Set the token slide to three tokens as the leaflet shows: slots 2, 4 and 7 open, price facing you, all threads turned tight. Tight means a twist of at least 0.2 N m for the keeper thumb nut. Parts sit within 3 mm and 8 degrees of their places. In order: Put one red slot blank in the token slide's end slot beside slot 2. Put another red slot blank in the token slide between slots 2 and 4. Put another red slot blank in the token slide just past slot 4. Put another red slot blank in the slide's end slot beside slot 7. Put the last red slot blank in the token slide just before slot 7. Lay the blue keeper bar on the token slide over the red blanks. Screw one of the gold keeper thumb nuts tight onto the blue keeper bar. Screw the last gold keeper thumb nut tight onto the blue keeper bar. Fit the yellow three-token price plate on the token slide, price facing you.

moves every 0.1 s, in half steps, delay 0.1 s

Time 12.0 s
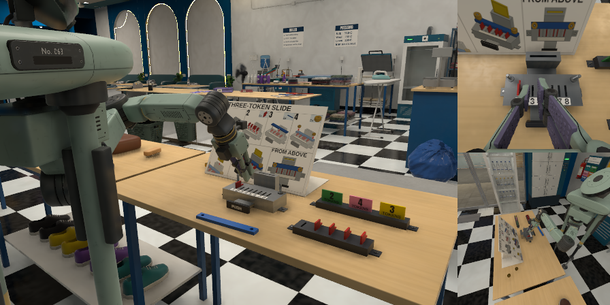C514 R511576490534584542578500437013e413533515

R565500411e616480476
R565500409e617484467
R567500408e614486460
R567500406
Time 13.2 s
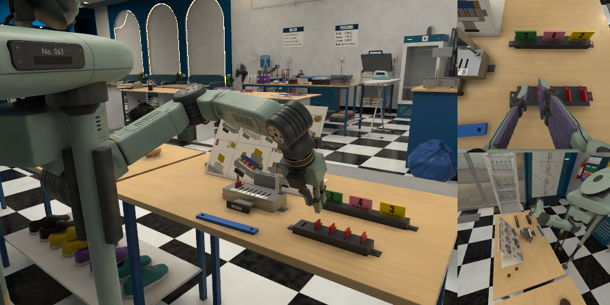C514 R549578438534584543578501437016e475525486

R505532493
R502522498
hold
R500500500
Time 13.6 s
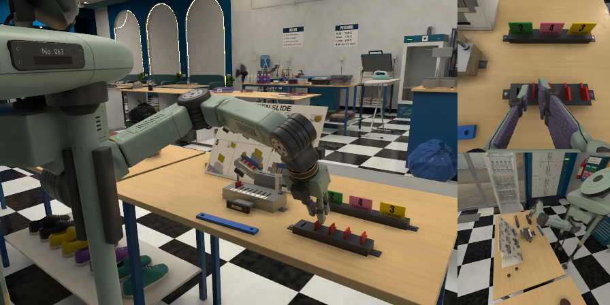C514 R550583437534584543578500437016e477528485

hold
R500502502
R500510502
R500520500
R500524500
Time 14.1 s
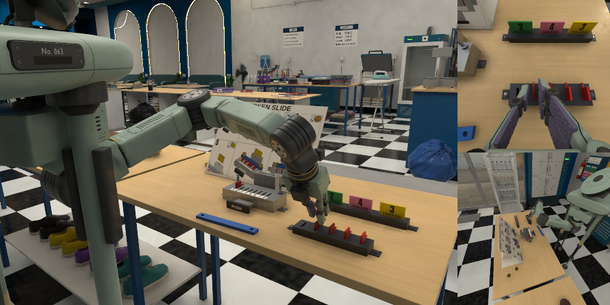C514 R550584437534584543578500437016e477528485

R500524500
R500516500
hold
hold
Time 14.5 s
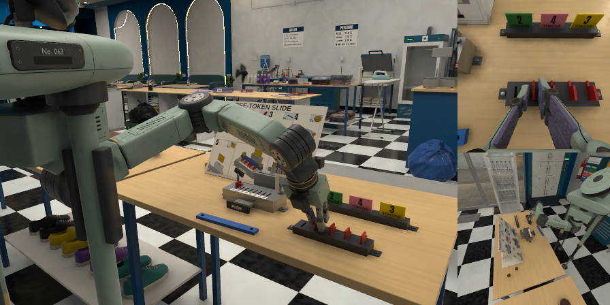C514 R550589437535584543578500437016e478530485

R500500500500500500484
hold
hold
hold
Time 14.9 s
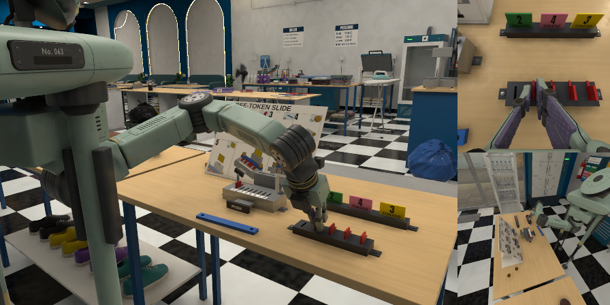C514 R550589437535584543578500437005e478530485

hold
hold
hold
hold
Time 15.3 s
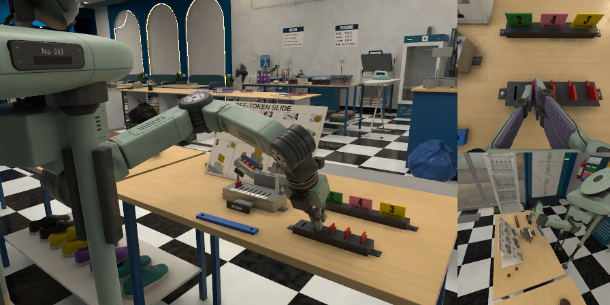C514 R550589437535584543578500437003e478530485

hold
hold
R500486500
R498468502
R498440504
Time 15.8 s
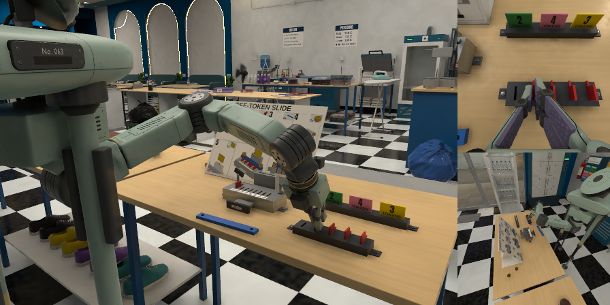C514 R550588437535584543578500437003e478530485

R495424509
R481434528
R465458552
R450480576e432498561
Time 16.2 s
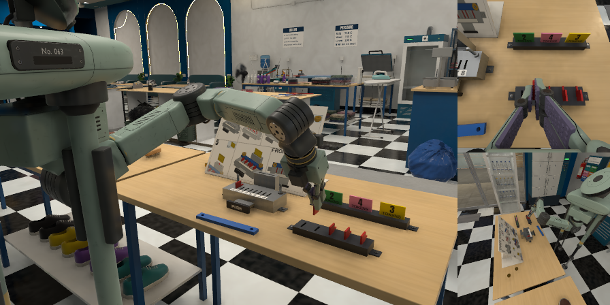C514 R548575440535584543578500437003e474523487

R441494589
R436500595
R436500595
R435500593
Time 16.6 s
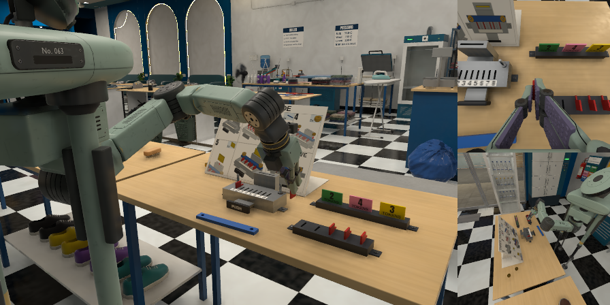C514 R536572457535583543578500437003e457524500

R437502593
R436502595
R436500595
R439500589e396528527
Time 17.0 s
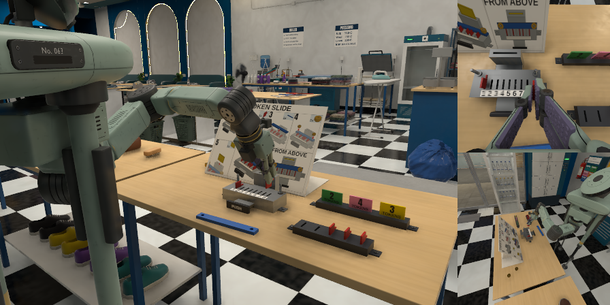C514 R523572477535584542578500437003e434526511

R446504578
R462514556
R478524535
R490532517
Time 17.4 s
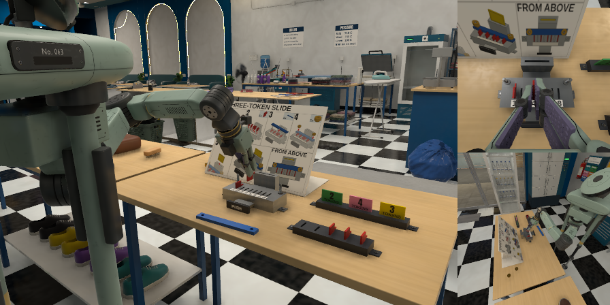C514 R512573493535584542578500437003e415532515

R495532507
R498520500
R500508500
hold
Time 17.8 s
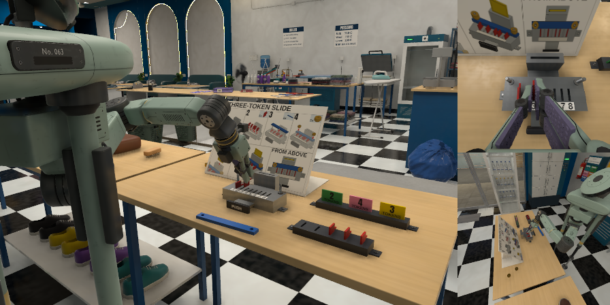C514 R510579495535583543578500437003e413535516

hold
R500506500
R500512500
R500516500
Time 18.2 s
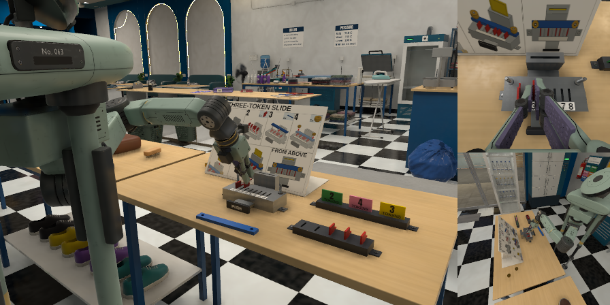C514 R510580495534584543578500437003e413535516

R500516500
R500518498
R500518500
R500512500
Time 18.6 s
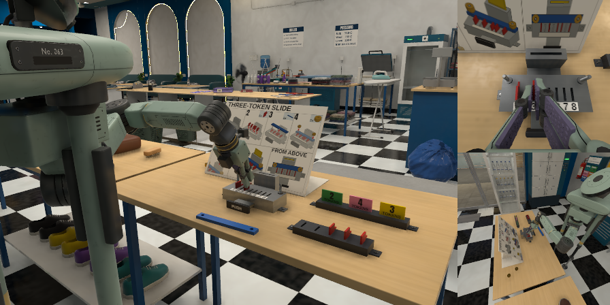C514 R510582495535583543578500437003e413537517

hold
hold
hold
R500500500500502500510
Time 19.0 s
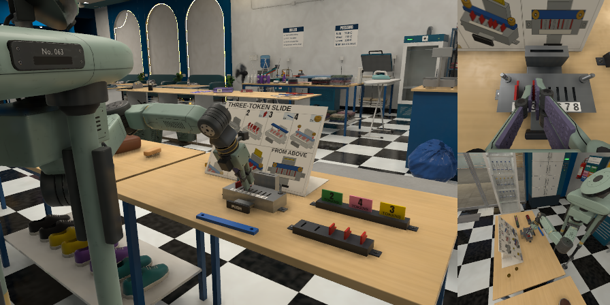C514 R510585495535584543578500437003e413538517

R500500500500502500507
R500500500500500500500
hold
R500500500
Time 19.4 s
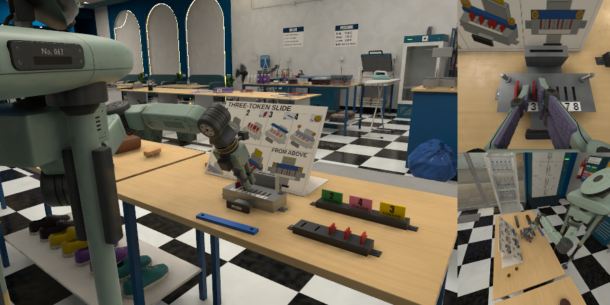C514 R510585495535584543577500437013e412538517

hold
hold
R500486500
R504470496
R514460482
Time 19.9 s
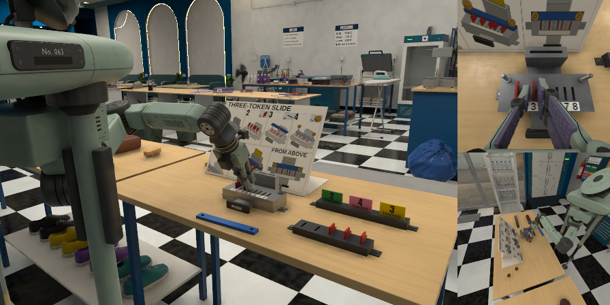C514 R510583495535584543577500437013e413537517

R528460463
R544474441
R558490421
R567500408
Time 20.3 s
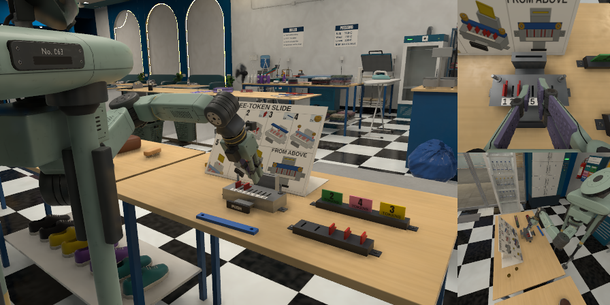C514 R516576488535584543577500437013e422532515

R567502406
R567500406
R567500408e609492450
R569500406e607498444
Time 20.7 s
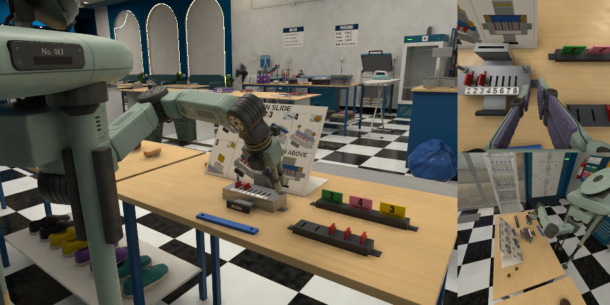C514 R531576466534584543578500437013e445527507

R569500406500500498503
R569498406
R565500411
R561502413
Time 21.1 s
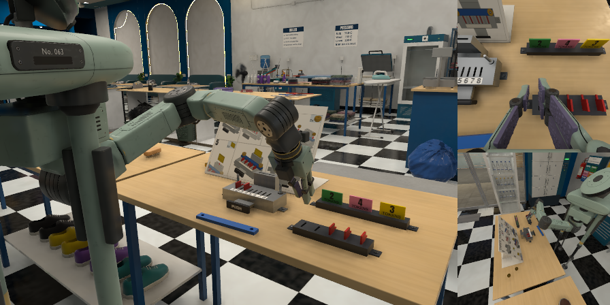C514 R546576447534583543578500437016e467526494

R554504424
R540514443
R527524467
R512532485
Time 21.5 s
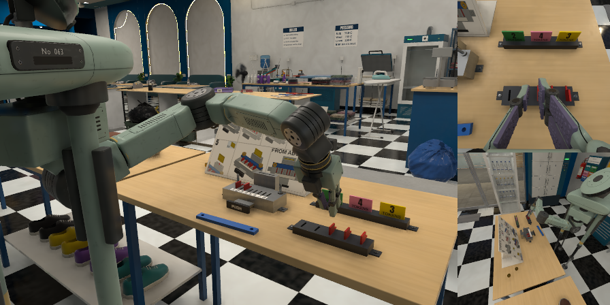C514 R555578433534583543578500437016e481527480

R505532493
R502520498
hold
hold
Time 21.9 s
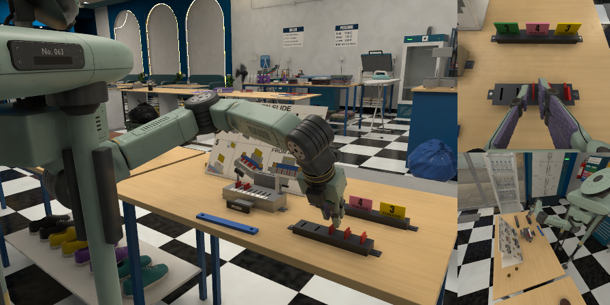C514 R557583431535583543578500437016e483529479

hold
R498512500
R498522500
R500528500
R500526500
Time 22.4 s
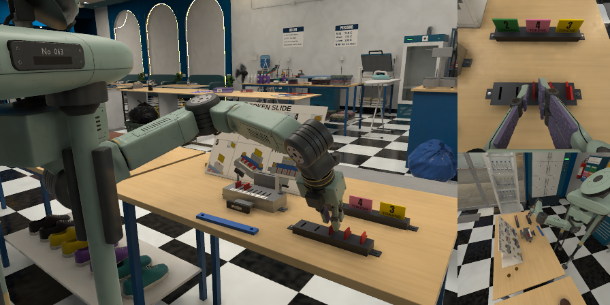C514 R557586431535583543578500437016e483530479

R500518500
hold
hold
R500502500500500500484
hold
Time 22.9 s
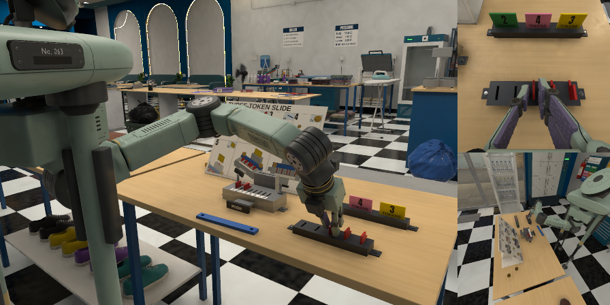C514 R557589431535583543578500437016e484532479

hold
hold
hold
hold
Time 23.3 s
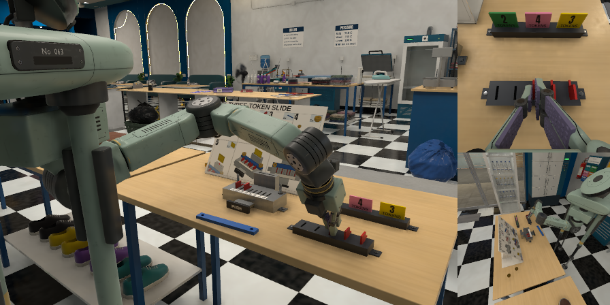C514 R557589431535583543578500437004e484532479

hold
hold
hold
hold
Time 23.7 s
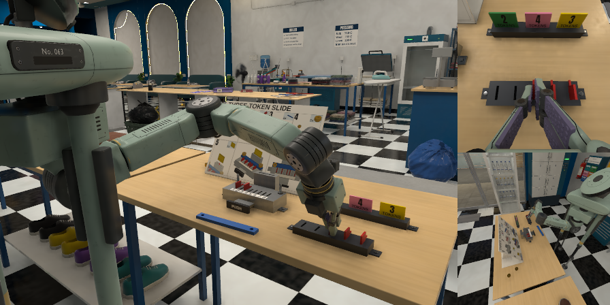C514 R557589431535583543578500437003e484532479

R500486502
R500472502
R500448502
R496432504
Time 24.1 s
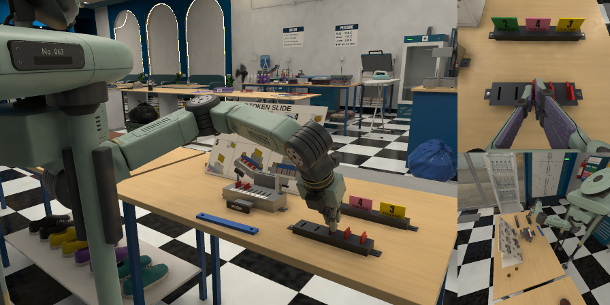C514 R557585431535583543578500437003e483531479

R488432517
R476446537
R460472561
R448490576
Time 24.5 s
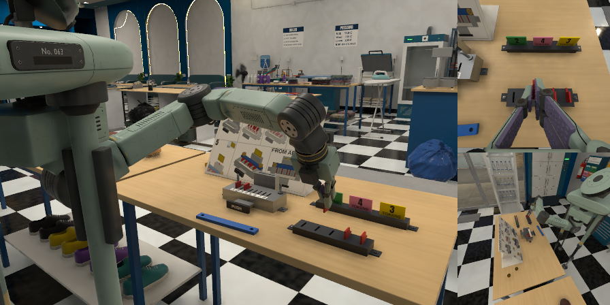C514 R553573437535583543578499437003e478525482

R441500585500500502500
R441500587e423508569
R441500587
R441502589
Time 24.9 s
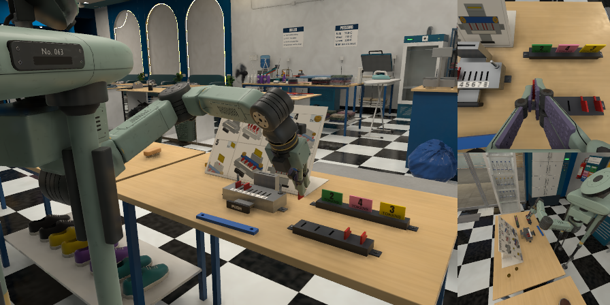C514 R541572454535583542577499436003e464524496

R441500589
R441500589
R441502585
R441502585
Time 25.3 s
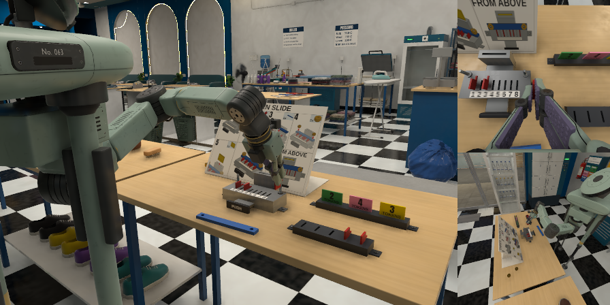C514 R529572473535583543577500437003e444526507

R448502576
R457506565
R471516545
R483526526
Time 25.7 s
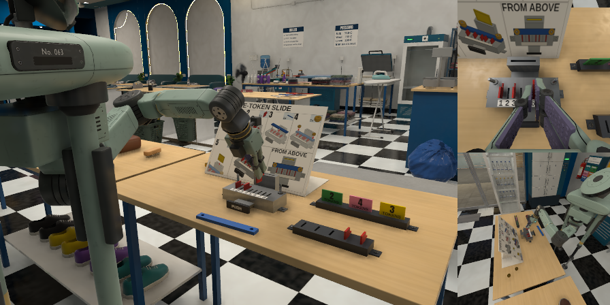C514 R518573487535583542577500437003e425530514

R491530513
R496528504
R500518500
hold
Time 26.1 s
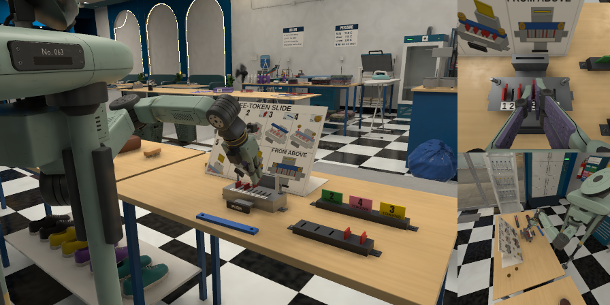C514 R517579490535583543578500437003e421533515

hold
hold
R500506498e502512504
R498512498e500512504
R498516498
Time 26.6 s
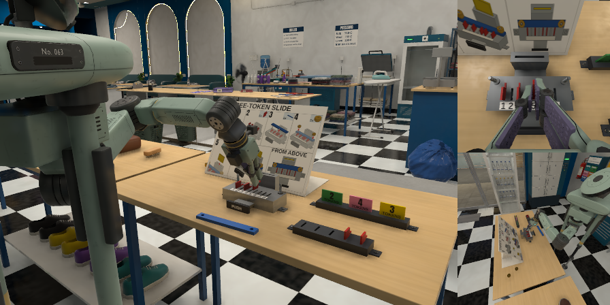C514 R517580490535584543577500437003e421534515

R500516500
R500518500
R500518500
R500512500
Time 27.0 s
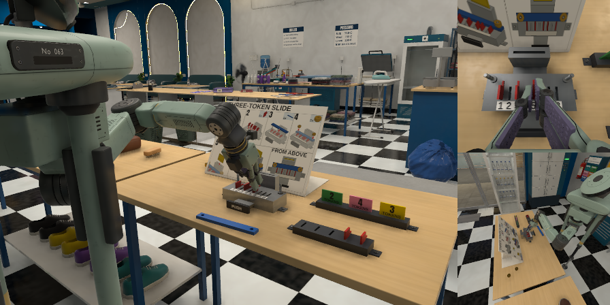C514 R516584490535583543578500437003e422536516

hold
hold
hold
R500500500500500500510
R500500500500500500507
